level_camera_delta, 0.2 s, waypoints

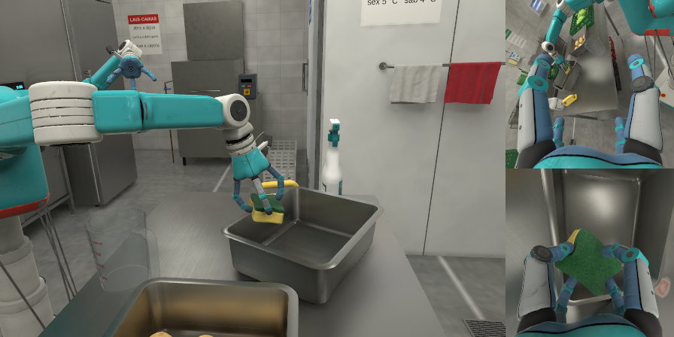R 15 318 717, 32 94 6, 15 1 -99, 69, tips 0 -39 124, 32 0 123, 0 43 124, -36 0 123. L -414 83 1229, 26 42 -87, -96 0 -28, 126, tips 0 73 123, 73 0 123, 0 -73 123, -73 0 123. Camera 463, -1 32 95, 100 3 0

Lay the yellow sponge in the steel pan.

R518501472500501500485t500504500i500500500m500494499r503500499 L500500500500500500500
